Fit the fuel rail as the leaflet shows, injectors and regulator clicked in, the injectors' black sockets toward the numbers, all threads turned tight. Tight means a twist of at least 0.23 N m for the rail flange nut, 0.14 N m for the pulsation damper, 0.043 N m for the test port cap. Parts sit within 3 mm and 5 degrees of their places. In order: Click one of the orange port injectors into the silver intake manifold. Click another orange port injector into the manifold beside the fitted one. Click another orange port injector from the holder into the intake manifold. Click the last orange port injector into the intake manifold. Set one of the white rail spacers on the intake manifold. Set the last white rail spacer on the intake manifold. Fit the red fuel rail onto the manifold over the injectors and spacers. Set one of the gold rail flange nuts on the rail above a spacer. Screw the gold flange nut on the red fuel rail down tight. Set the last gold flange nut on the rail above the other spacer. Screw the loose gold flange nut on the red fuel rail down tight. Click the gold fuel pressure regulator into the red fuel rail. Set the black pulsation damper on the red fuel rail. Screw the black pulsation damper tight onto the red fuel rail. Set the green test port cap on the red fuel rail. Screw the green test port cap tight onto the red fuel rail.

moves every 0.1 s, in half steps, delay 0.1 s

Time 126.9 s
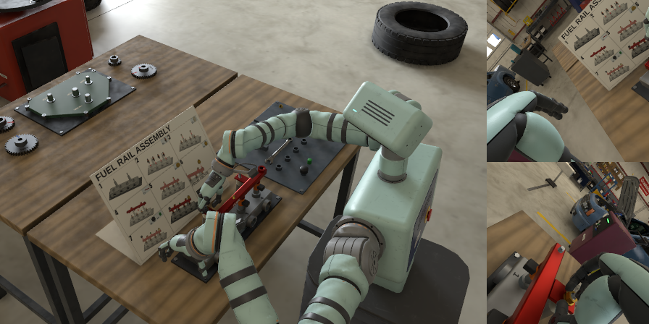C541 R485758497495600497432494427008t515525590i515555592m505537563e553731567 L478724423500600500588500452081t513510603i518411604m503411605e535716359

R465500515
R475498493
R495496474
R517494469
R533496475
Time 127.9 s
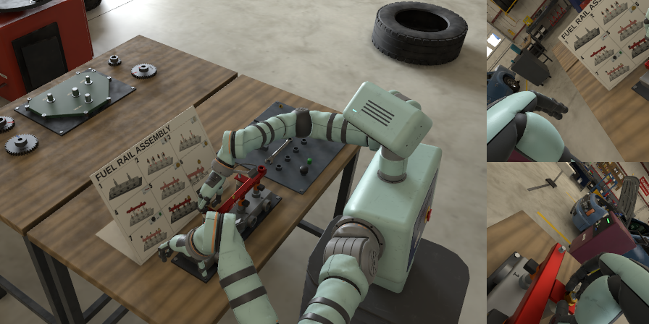C541 R485758497495600497432494427008t515525590i516555592m505537563e553731567 L478724422500600500588500452081t513510603i518411604m503411605e535716359

R463498516
R473498494
R493496475
R518496471
R534496477
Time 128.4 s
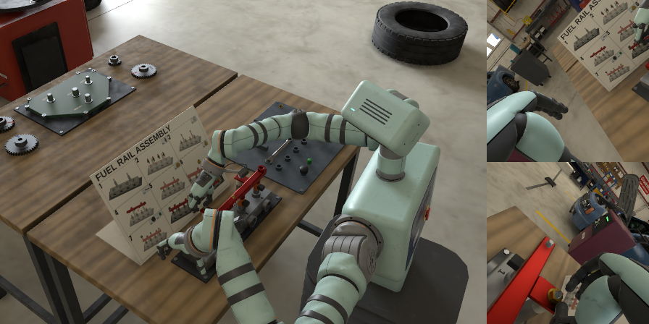C541 R479759497495600498431495428009t512524591i515554592m505537563e551730563 L477724424500600500588500452081t513510603i518411604m503411605e534716359

R538498492t504502499
R532498508
R511498526t503501499
R491498530
R475498524t501500500
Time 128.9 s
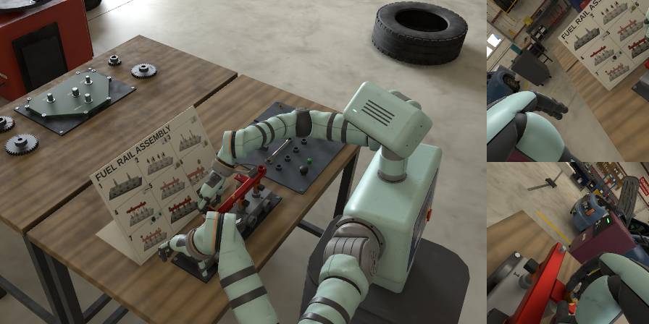C541 R485758497494600497432494427009t515525590i515556592m505537563e553731567 L478724422500600500588500452081t513510603i518411604m503411605e535716359

R468498516
R481498506i500496499
Ri500499500
hold
hold
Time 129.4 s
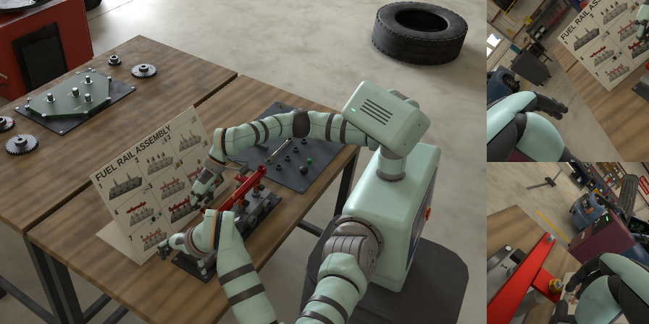C541 R480759500495600497431495427007t515525590i515553592m505537563e552731565 L477724424500600500588500452081t513510603i518411604m503411605e534716359

hold
R501498502
R503498501499506498500t500499501i500501500
R508498494500520496500
R513498490504528494500
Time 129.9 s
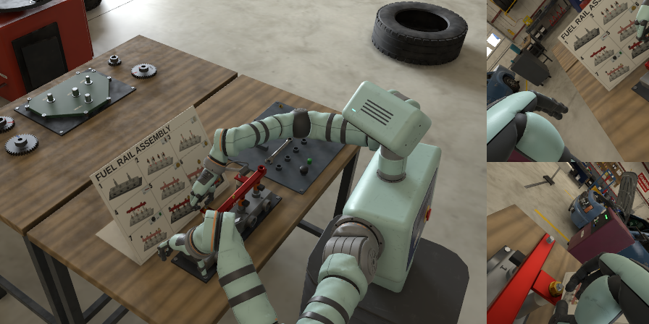C541 R480759499496600498428495430008t515525591i515554592m505537563e552730565 L477724423500600500588500452081t513510603i518411604m503411605e534716359

R514496487504530494500
R511496491502522495500
R506496498499510498500
hold
R503498501500500500500
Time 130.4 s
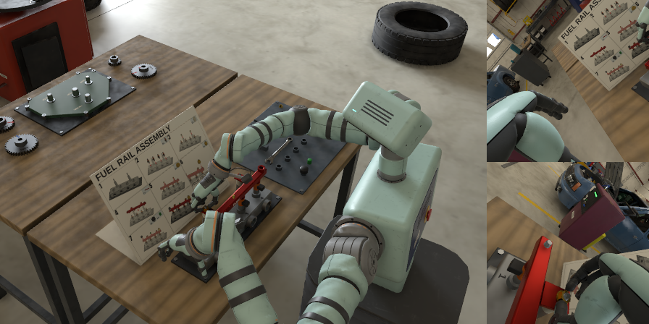C541 R482759497500600500416500445008t515525591i515554592m505537563e551727564 L477724423500600500588500452081t513510603i518411604m503411605e534716359

hold
Rt499505500i500495500
R506496499
Rt500500499i501495500
hold
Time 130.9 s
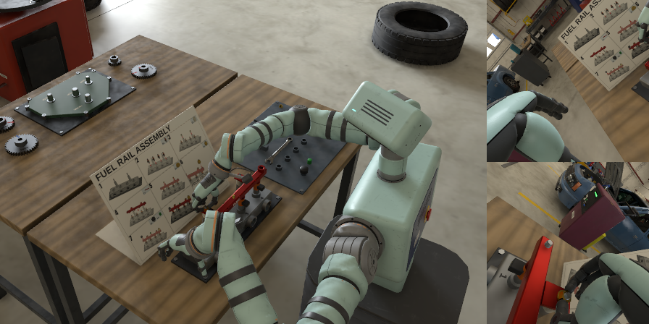C541 R482759497500600500416500445005t514527592i515551592m505537563e551727564 L477724423500600500588500452081t513510603i518411604m503411605e534716359

Rt502508495i502490494m500500499
R504498500t502518490i503483488m500500497
Rt503525484i505478482
Rm500500497 L504496500
Ri505476481m500500497
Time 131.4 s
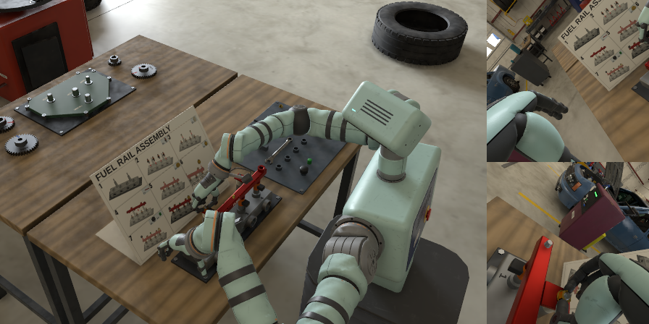C541 R482759497500600500416500445005t515526590i515551592m505537560e551727564 L477724423500600500588500452081t513510603i518411604m503411605e534716359

Rt504525483
Rm500500497
R504498500500508500500
R504500500500524500500
R504500500500534500500m500500498
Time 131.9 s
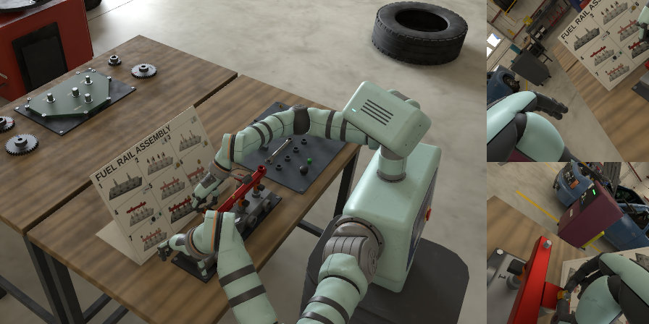C541 R482759497500600500414500449004t514527591i515551593m506537556e551726564 L477724423500600500588500452081t513510603i518411604m503411605e534716359

R504500500500538500500
R504502500500538500500
R504502500500538500500m500501498
R504502500500540500500e492496482
R504502500500540500500
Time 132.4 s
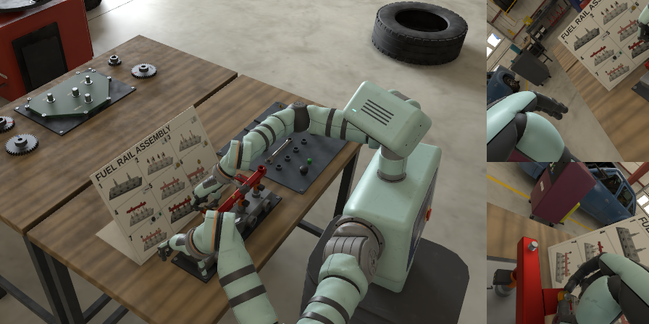C541 R482759497500600500402500482004t513527591i515551593m506537553e549723562 L477724423500600500588500452081t513510603i518411604m503411605e534716359

R504502500500538500500
R504502498500538500500
R504502498500540500500
R504502498500540500500
R504502498500538500500
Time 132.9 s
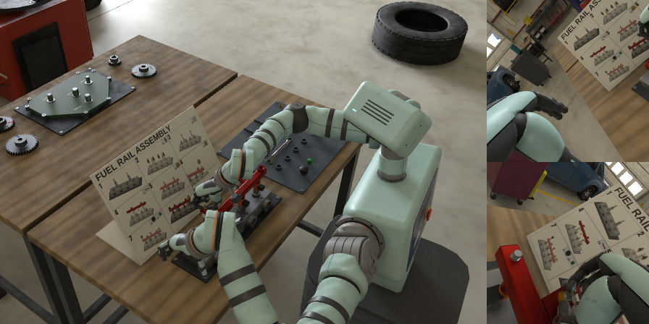C541 R483759497500600500402500519005t512527591i515551593m506538553e547719557 L477724423500600500588500452081t513510603i518411604m503411605e534716359

R502502499502538499500
R502502499502540499500
R502502499500540500500
R503502501500540500500
R503502501500540500500t510525482
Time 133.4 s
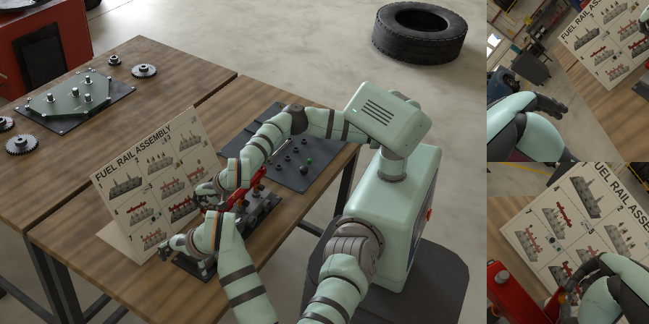C541 R482759497500600500414500552005t509527591i516551593m506538553e545715549 L477724423500600500588500452081t513510603i518411604m503411605e534716359

R503502501500530500500
R504502500500516500500
R505502502
Rt513525481
hold
hold
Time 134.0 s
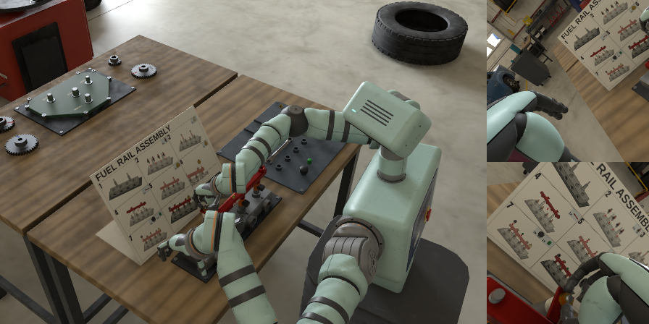C541 R482759497500600500424500565005t508527591i516551593m506538553e544712543 L477724423500600500588500452081t513510603i518411604m503411605e534716359

Rt507515492i502486492
R506502504t499500500i500499500
R509502505t499499500i501501500
R509500507t499498499i501502500
R509496505t499497500i500503501
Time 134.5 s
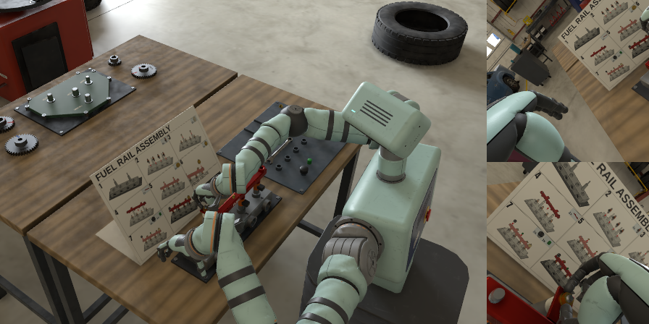C541 R482759497500600500425500566006t508526591i516551592m506538553e544712543 L477724423500600500588500452081t513510603i518411604m503411605e534716359

Rt500497500i500504501
R503496501t500496500i500505500
hold
hold
R503496501t503501500i499500500m500499504
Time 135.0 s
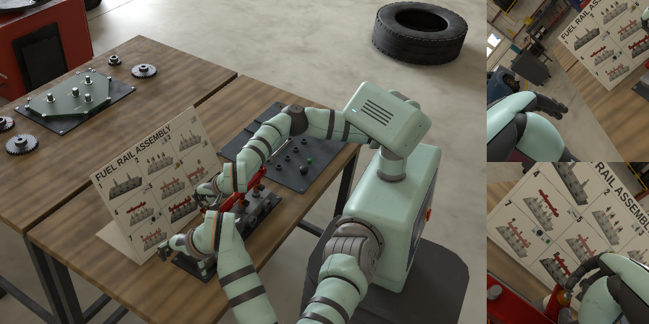C541 R483759497500600500425500566013t508521591i516557592m506538553e544712544 L477724423500600500588500452081t513510603i518411604m503411605e534716359

Rt507502500i499497499m500499510
R503496501500498500500t506503499i499496498
R503496501500494500500t504510496i501489495m500500503
R503498501500492500500t501501500i500499500m500500502
R503498501500490500500t501506498i501495498m500500499
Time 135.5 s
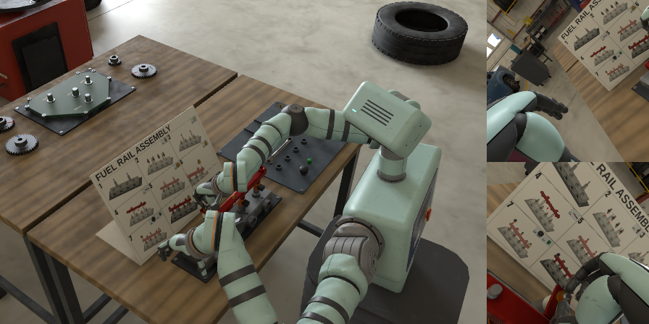C541 R483759497500600500423500564004t514527589i515550590m506537561e544712544 L477724423500600500588500452081t513510603i518411604m503411605e534716359

R503498501501488502500t500498501i499504502m500500501
R503496501501488502500t501497502i499505502
R503496501498486501500i499506502
R504498500498484501500t500498501i499502500
R503498503500482500500t499500500i500499500
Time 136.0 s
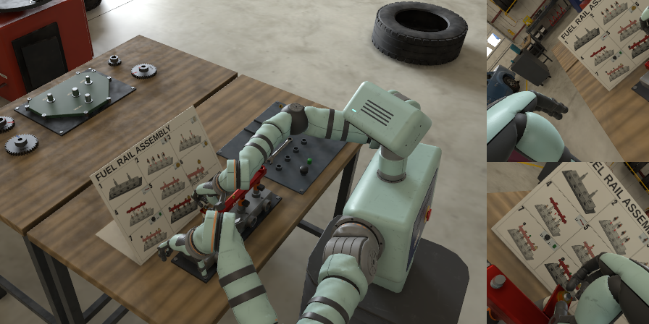C541 R483759497500600500416500554009t515524591i514556592m506536562e545713547 L477724423500600500588500452081t513510603i518411604m503411605e534716359

R503496501500482500500
R503496501500480500500t500501500
R504498500500478500500
R503498501500476500500
R503496501500474500500
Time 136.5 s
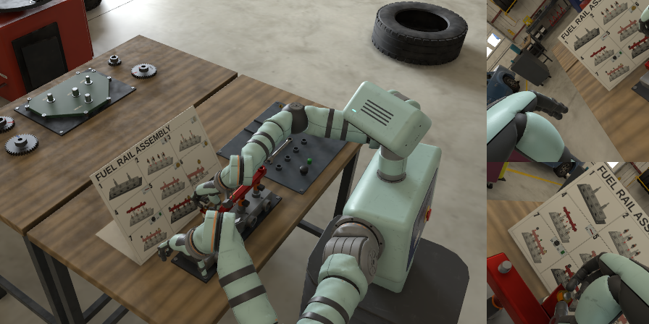C541 R483759497500600500407500537008t514525591i515554592m506536562e546716552 L477724423500600500588500452081t513510603i518411604m503411605e534716359

R503498501500472500500
R503498501498472501500
R503496501498470501500
R503496501500468500500
R503498501500466500500
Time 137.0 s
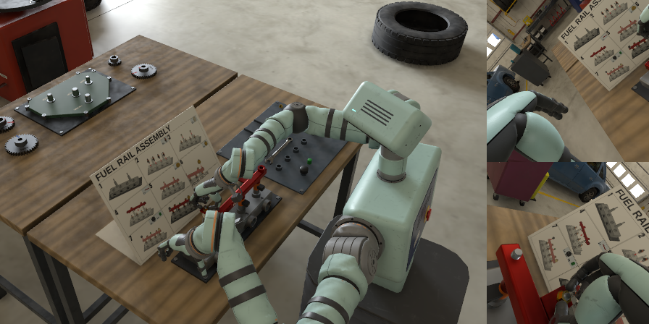C541 R483759497500600500400500510008t514525591i515554592m506536562e547720558 L477724423500600500588500452081t513510603i518411604m503411605e534716359

R502496499500466500500
R503496501500466500500
R503496501498464501500
R504498500498466501500
R503498501500468500500
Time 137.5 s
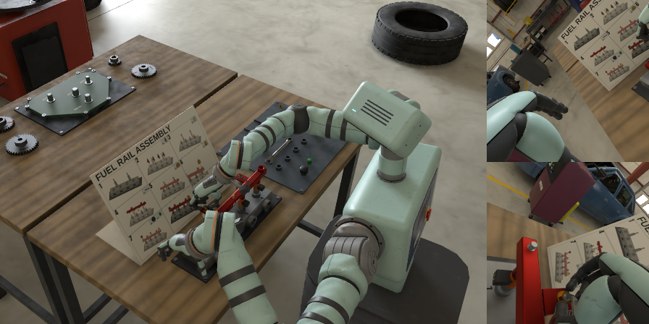C541 R483759497500600500403500476008t514525591i515554592m506536562e549724562 L477724423500600500588500452081t513510603i518411604m503411605e534716359

R503498501500470500500
R503496501500470500500
R503496501500472500500
R503498501500474500500
R503498501500476500500
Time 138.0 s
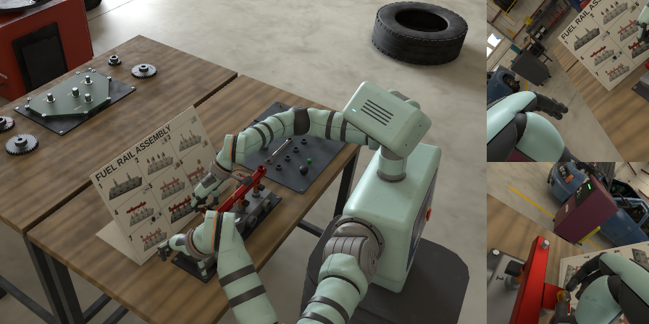C541 R482759497500600500413500450008t514525591i515554592m506536562e551727564 L477724423500600500588500452081t513510603i518411604m503411605e534716359

R503498501498478501500
R503496501498478501500
R503496501500480500500
R504498500500482500500
R504496498500484500500
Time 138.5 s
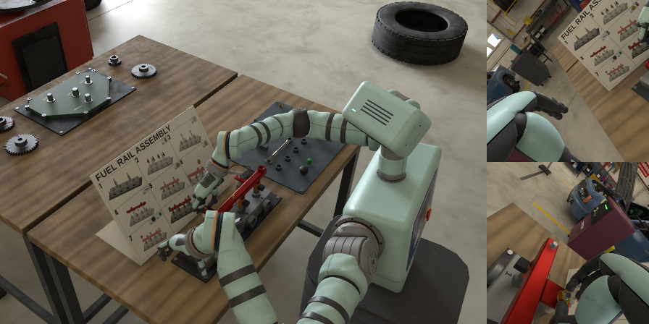C541 R482759497500600500426500433008t514525591i515554592m506536562e551729564 L477724423500600500588500452081t513510603i518411604m503411605e534716359

R503496501500486500500
R503496501500486500500
R503498501500488500500
R503498501500490500500
R503496501500492500500
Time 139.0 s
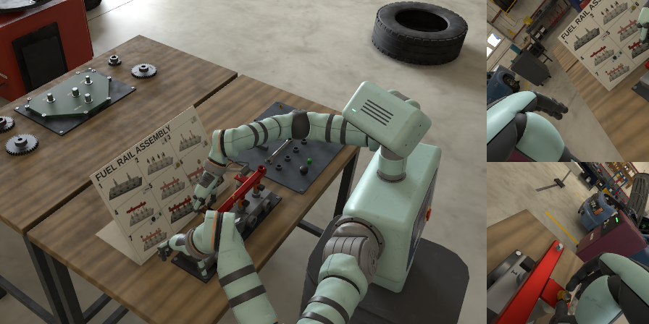C541 R482759497500600500435500424008t514525591i515554592m506536562e551730563 L477724423500600500588500452081t513510603i518411604m503411605e534716359

R503496501500494500500
hold
hold
Rt500502500i500497500
R504498500t500504500i501495500
Ri501495500
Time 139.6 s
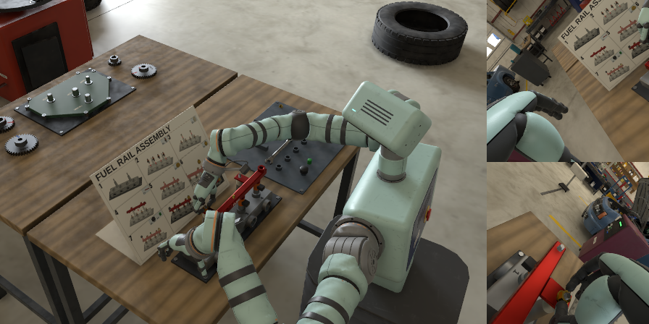C541 R482759497500600500438500421007t514525591i515554592m506536562e550730562 L477724423500600500588500452081t513510603i518411604m503411605e534716359

Rt500499500i501495500
R503498501t501503497i501494497
Rt502514492i503486491m500500498
Rt503523485i505479483m500500497
Rt504525484i506478482
